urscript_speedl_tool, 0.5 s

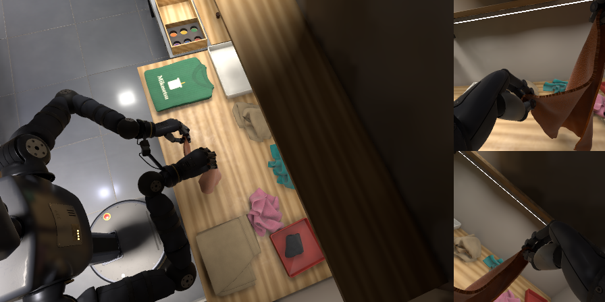R -3 865 263, 46 84 28, 71 -54 45, 0, tips 17 48 122, 23 58 127, 4 52 125, -12 48 122, -28 55 108. L -92 996 369, 54 80 -26, -73 30 -61, 0, tips 17 -46 121, 23 -57 126, 4 -53 124, -13 -50 122, -28 -51 109. Base. Camera 2136, 7 95 32, 100 -7 0

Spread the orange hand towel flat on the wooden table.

speedl(in_tool([-0.001, -0.039, 0.006, 0.04, 0.02, -0.03]), a=5) # right
rq_move(255) # right
set_thumb([0.000, 0.000, 0.000]) # right
set_index([0.000, 0.000, 0.000]) # right
set_middle([0.000, 0.000, 0.000]) # right
set_ring([0.000, 0.000, 0.000]) # right
set_little([0.000, 0.000, 0.000]) # right
speedl(in_tool([-0.033, -0.047, -0.085, 0.01, -0.30, 0.49]), a=5) # left
rq_move(255) # left
set_thumb([0.000, 0.000, 0.000]) # left
set_index([0.000, 0.000, 0.000]) # left
set_middle([0.000, 0.000, 0.000]) # left
set_ring([0.000, 0.000, 0.000]) # left
set_little([0.000, 0.000, 0.000]) # left
set_base([0.000, 0.000, 0.000])
